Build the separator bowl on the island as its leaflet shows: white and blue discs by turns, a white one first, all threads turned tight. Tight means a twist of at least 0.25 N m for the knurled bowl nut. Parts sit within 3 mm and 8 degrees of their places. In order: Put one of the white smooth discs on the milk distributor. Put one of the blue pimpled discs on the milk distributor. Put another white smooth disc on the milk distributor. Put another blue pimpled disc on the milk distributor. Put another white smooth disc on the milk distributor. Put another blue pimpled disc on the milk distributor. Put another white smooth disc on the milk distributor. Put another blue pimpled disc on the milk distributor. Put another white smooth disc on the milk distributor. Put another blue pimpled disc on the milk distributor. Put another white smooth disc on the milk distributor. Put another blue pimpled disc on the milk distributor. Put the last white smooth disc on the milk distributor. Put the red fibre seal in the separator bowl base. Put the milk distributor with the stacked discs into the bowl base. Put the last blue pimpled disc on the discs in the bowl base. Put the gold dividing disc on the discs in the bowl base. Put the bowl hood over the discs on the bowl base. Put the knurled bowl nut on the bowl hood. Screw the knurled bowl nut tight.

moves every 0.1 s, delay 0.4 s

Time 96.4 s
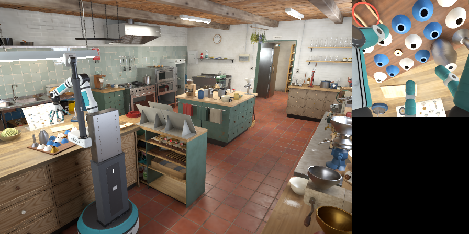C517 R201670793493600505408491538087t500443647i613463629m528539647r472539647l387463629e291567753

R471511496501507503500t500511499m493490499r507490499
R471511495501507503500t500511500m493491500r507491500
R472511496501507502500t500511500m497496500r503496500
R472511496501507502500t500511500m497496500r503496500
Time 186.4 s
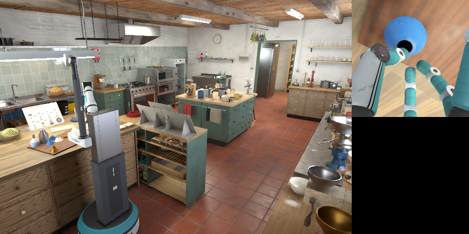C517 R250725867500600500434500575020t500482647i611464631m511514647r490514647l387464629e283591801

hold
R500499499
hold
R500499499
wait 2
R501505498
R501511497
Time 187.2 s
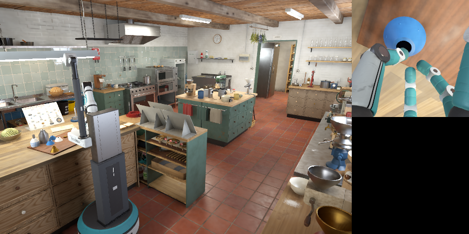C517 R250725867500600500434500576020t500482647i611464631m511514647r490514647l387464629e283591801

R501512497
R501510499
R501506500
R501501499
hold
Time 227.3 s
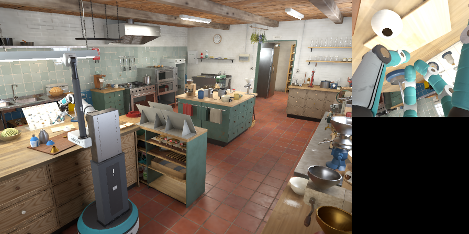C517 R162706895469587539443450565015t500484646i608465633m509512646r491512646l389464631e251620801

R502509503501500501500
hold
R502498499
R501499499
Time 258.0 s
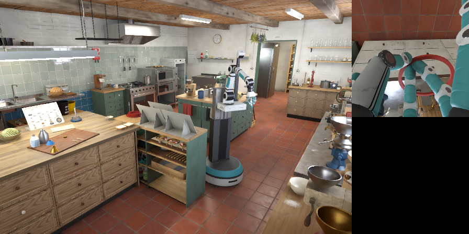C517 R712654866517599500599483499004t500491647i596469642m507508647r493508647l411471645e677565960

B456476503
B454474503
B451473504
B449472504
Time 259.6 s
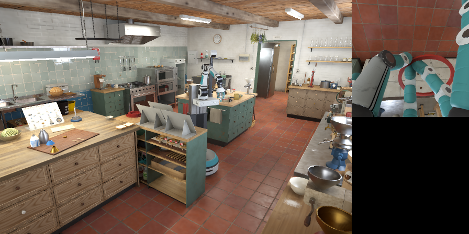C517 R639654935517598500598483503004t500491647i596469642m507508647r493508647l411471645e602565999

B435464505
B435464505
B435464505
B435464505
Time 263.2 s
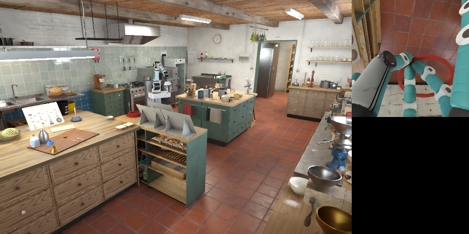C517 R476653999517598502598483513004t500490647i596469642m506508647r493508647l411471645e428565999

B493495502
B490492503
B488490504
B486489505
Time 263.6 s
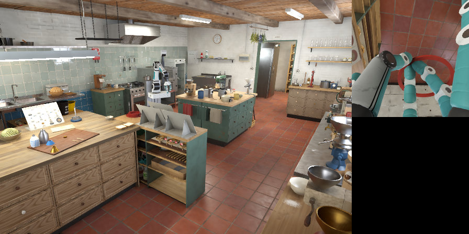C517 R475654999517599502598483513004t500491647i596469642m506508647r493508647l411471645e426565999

B484487506
Rt499507496r503495497 B482485507
B479483508
B477481508
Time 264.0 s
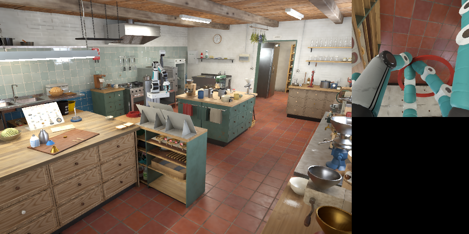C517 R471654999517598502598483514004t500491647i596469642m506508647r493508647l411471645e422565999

B475479509
B472477510
B470476510
B469475511
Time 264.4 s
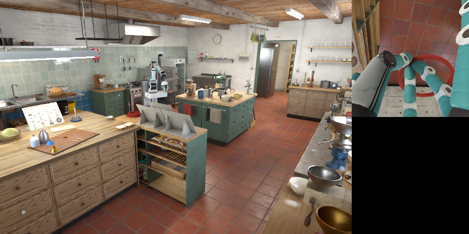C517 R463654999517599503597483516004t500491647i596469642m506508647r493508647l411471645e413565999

B467473512
B465471512
B463469513
B461468514
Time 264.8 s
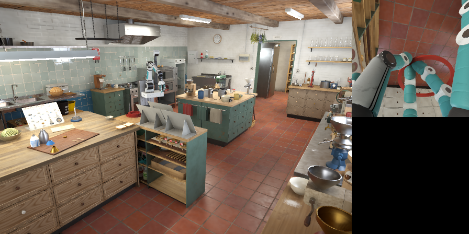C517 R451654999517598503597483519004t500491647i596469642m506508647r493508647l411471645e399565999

B459466515
B458465515
B457464515
Rt499507496 B455463516
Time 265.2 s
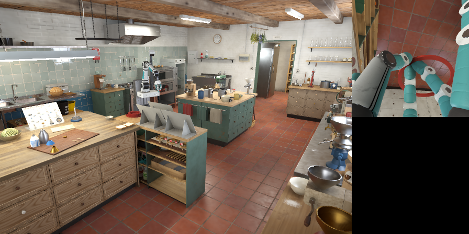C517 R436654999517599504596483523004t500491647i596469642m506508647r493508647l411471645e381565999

B454462517
B453461517
B451460517
B450459517
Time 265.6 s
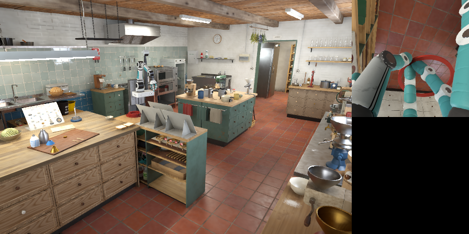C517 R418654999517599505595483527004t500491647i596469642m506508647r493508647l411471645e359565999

B450458518
B449457519
B448456519
B447456518
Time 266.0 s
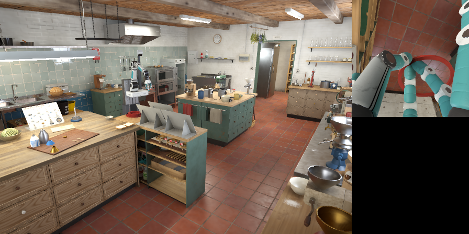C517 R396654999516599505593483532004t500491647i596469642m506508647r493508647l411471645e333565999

B446456519
B446455519
B446455519
B446455519
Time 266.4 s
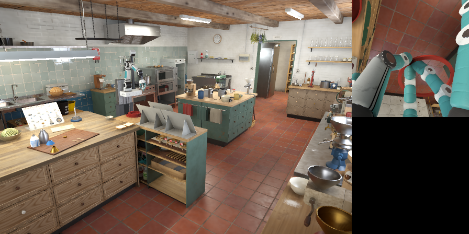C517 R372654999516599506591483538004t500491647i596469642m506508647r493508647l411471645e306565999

B446455520
B446454520
Rt499507496m496493496 B446455519
B446455519
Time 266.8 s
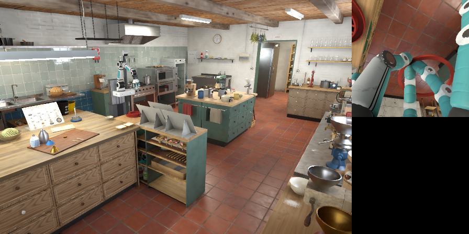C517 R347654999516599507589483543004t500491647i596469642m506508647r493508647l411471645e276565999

B446455519
B447455519
B447456519
B448457519
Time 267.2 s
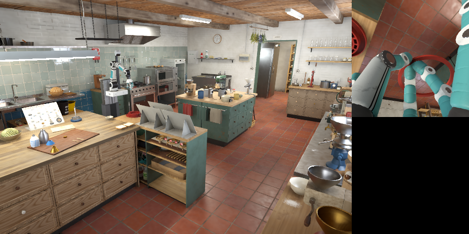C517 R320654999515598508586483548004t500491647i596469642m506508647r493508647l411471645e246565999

B449457518
B449458518
B450459518
B451459517
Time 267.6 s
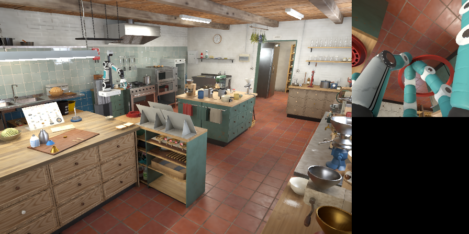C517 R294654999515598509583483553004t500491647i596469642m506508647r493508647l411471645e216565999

Rt499507496r502495497 B452460517
Rt499507496 B454462517
Rt499507496 B455463516
Rt499507496 B456463515
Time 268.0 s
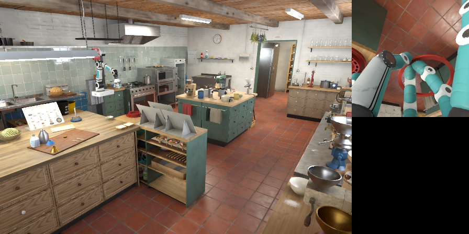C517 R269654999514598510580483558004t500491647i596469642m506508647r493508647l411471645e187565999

Rt499507496 B458465515
Rt499507496 B459466515
Rt499507496 B461468514
Rt499507496 B463469513
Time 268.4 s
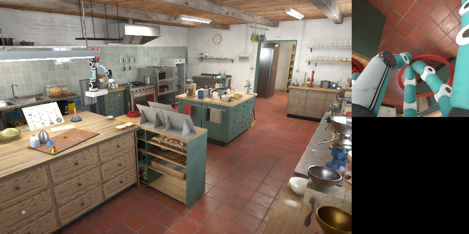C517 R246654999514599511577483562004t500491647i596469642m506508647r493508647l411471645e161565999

Rt499507496 B464471513
Rt499507496 B466472512
Rt499507496 B468474511
Rt499507496 B470475511
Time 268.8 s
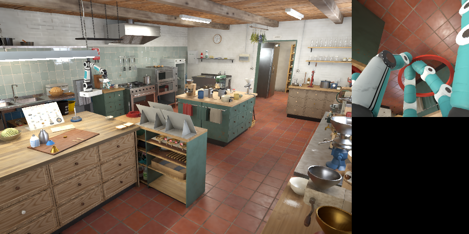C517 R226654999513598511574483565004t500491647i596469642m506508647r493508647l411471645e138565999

Rt499507496 B472477510
Rt499507496 B474479509
Rt499507496 B477481508
Rt499507496 B479482508
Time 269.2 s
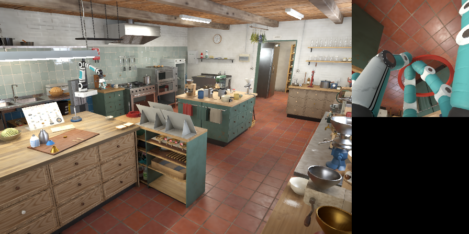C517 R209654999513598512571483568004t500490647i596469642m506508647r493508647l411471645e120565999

Rt499507496 B481484507
Rt499507496 B483486506
Rt499507496 B485488505
Rt499507496 B487490504
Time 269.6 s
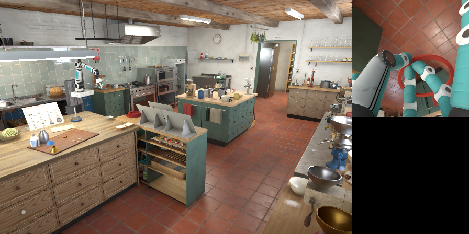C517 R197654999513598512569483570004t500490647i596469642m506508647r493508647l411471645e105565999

Rt499507496 B490492503
Rt499507496 B493494503
Rt499507496 B495496502
Rt499507496
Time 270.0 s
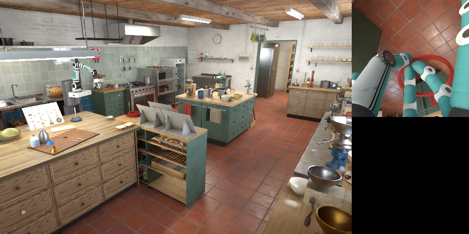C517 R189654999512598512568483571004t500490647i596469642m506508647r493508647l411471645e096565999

Rt499507496
Rt499507496
Rt499507496
Rt499507496
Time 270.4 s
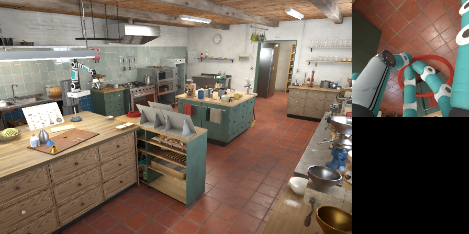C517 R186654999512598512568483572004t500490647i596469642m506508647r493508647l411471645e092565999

Rt499507496
Rt499507496
Rt499507496
Rt499507496
Rt499507496
Rt499507496
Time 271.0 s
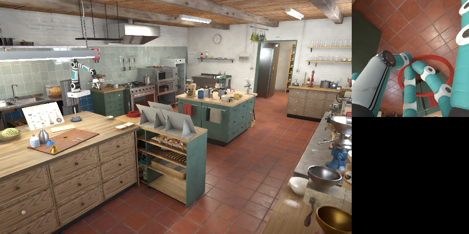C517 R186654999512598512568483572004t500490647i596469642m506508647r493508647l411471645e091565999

Rt499507496 B501498498
Rt499507496 B505492493
Rt499507496 B510483485
Rt499507496 B516473477
Rt499507496 B520465470
Rt499507496 B524458463
Rt499507496 B527452458
Rt499507496 B529447454
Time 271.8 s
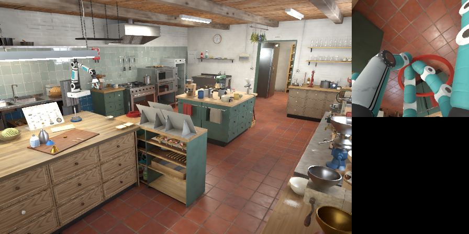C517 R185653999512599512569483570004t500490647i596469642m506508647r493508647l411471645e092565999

Rt499507496 B530444452
Rt499507496 B531443450
Rt499507496 B532443450
Rt499507496 B531444451
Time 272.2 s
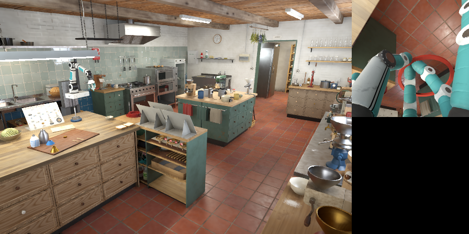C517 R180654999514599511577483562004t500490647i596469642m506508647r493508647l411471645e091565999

Rt499507496 B529447453
Rt499507496 B527452457
Rt499507496 B524457463
Rt499507496 B520464469
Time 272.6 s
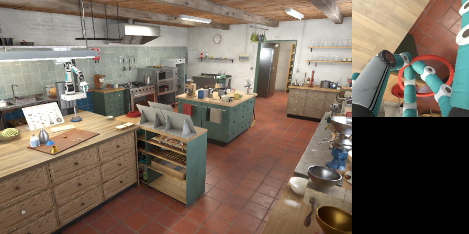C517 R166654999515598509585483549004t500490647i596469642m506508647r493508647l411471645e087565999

Rt499507496 B516472475
Rt499507496 B511481483
Rt499507496 B506490491
Rt499507496
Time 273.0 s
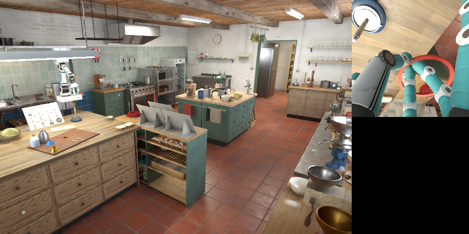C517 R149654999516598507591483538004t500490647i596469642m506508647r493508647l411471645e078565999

Rt499507496
Rt499507496
Rt499507496
Rt499507496
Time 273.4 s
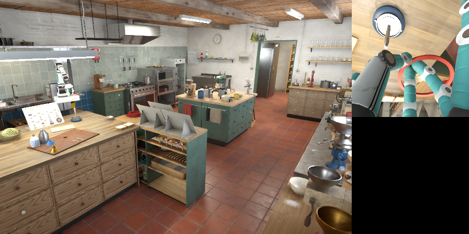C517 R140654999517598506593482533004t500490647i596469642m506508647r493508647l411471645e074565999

Rt499507496
Rt499507496
Rt499507496
Rt499507496
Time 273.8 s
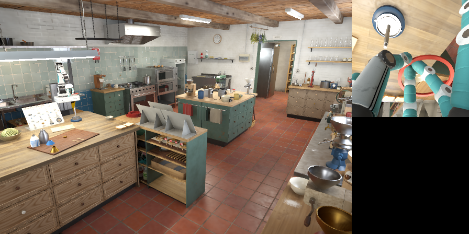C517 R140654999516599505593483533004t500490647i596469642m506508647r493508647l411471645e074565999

Rt499507496
R499505496500502500500t499507496
R500516488501506500500t499507496
R500527479502510499500t499507496
R501535471502514499500t499507496
R501540469502516499500t499507496
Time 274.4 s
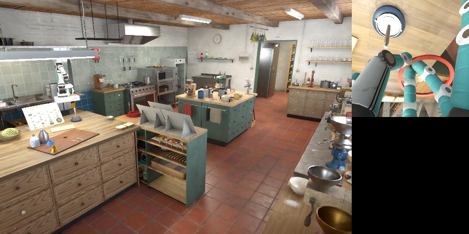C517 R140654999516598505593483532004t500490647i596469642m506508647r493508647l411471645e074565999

R501541470501516499500t499507496
R501542475501513499500t499507496
R500543484500508499500t499507496
R499544492499504499500t499507496
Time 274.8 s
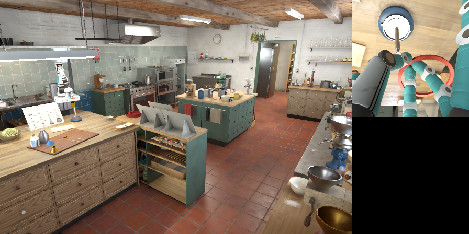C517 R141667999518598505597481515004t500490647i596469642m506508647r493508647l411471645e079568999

R499544498t499507496
R499544500t499507496
R499543500t499507496
R499543500t499507496
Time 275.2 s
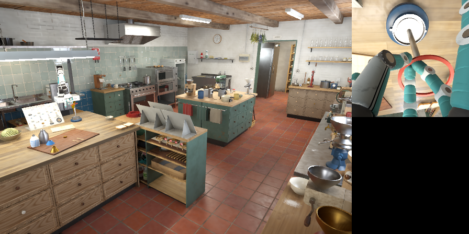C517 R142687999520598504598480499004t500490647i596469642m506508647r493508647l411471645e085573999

R499543501t499507496
R499537501t499507496
R499528501t499507496
R498521501t499507496
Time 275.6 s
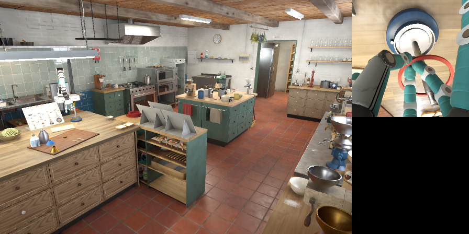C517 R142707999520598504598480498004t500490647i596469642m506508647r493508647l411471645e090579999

R498516501500500500500t499507496
R499511501t499507496
Rt499507496
Rt499507496
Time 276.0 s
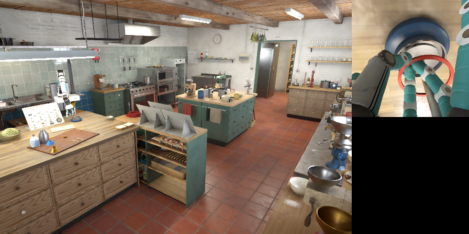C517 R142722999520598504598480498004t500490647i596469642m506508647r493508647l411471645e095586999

Rt499507496
Rt499507496
Rt499504498m498496498r501498499
Rt500500501m500499500r500499500
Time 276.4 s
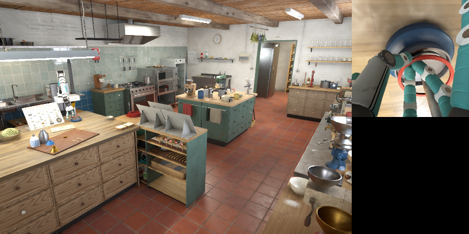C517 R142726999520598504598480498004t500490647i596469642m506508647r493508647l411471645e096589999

Rt500499500m500501500r500501500
Rm500501499r499501499
Rt500499499m501501499r499501499
Ri501500499l498500499
Rt500496499m503503500r498503500
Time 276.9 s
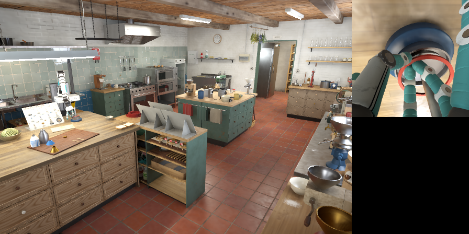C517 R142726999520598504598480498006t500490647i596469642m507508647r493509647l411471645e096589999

Rt500496500i504499497m502503500l495498497
Rt500497500i510497493r499502500l487495493
Ri512496491l485495491
Ri511496491l488496492
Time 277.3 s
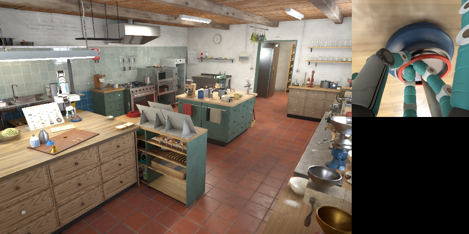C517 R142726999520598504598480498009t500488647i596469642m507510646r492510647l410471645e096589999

Ri508497494l490497492
Ri505498496l492498494
hold
Rl497499498
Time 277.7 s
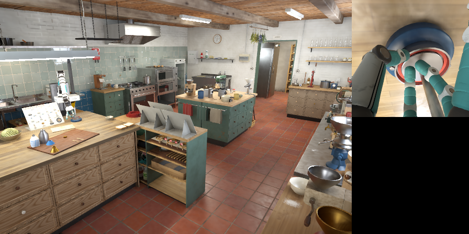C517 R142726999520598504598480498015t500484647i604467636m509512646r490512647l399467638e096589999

Rr501500500
hold
R499492500
R499479500l498499498
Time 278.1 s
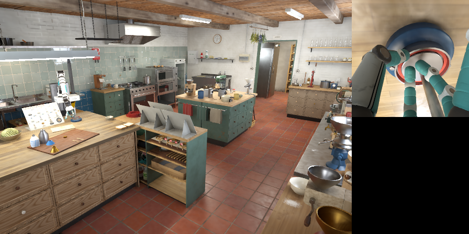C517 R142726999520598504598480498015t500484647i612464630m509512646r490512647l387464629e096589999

R499465501
R499455501
R499449501l500500499
R499448500
R499448500
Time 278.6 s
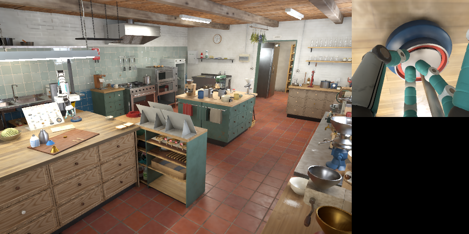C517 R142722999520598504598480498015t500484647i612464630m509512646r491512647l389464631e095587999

R499448500
R498449504499501499500l500500501
R496450512497504498500
R494454523493506498500l500500501
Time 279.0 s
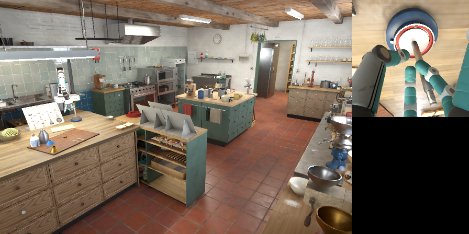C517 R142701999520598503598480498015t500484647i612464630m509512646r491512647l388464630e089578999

R493459532490509497500
R493466533489510496500
R493473527491509497500l499500499
R495482517494506498500
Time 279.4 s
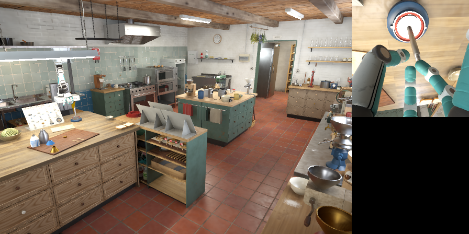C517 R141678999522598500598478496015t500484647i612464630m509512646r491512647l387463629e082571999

R498492507
Rl498499498
R499500499
hold
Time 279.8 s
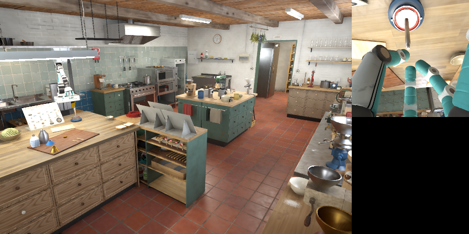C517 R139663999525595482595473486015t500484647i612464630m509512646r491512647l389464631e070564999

Rt500497501i499500500m502503501r498503501l501500500
Rt500479507i493502506m512517507r487518506l507502506
Rt500455507i484505512m528539507r471539507l517506512
Rt500436499i478507514m537551500r462551500l521507513
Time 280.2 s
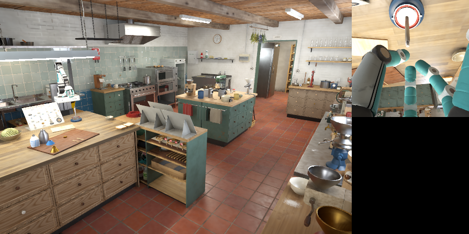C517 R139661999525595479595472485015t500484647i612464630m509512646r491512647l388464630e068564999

Rt500452495i480507512m532544494r468544494l517506509
Rt500468492l509503503
Rm508512495
Ri498501501
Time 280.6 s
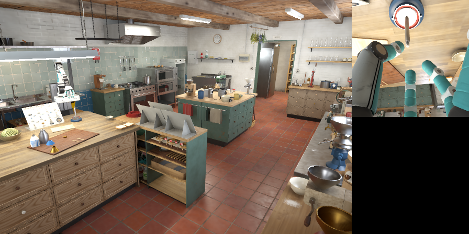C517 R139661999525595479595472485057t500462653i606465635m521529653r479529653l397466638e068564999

Ri499500500
Rt500501500
R498496504499501499500t500508501i496501500m498497500r502497500l503501500
R496489511496503499500t500512501i493502500m496494500r504494500l506502500
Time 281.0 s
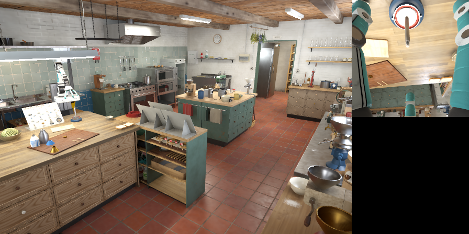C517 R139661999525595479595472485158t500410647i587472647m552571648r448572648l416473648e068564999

R495484516495505498500t500512500i491503500m495492500r506492500l509503500
R495482517494505498500t500509499i491503499m494492499r506492499l509503499
R496487513495504499500t500506499i491503499m494492499r506492499l510503499
Rt500505500i490503500m494492500r506492500l510503500
